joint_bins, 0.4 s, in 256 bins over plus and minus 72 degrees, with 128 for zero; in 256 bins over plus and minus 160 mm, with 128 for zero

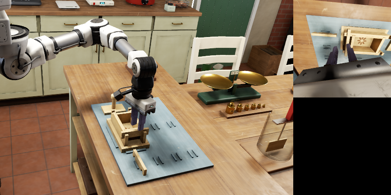R joints -20 98 87 114 81 89 76, 600 -273 130, 0 -1 -100, -18 98 -1, 28. Torso joints 626. Base. Camera 139 -1008 748, 48 72 -50, 87 -49 12

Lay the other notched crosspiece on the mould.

140 132 133 122 126 124 56 64 128 128 128 128
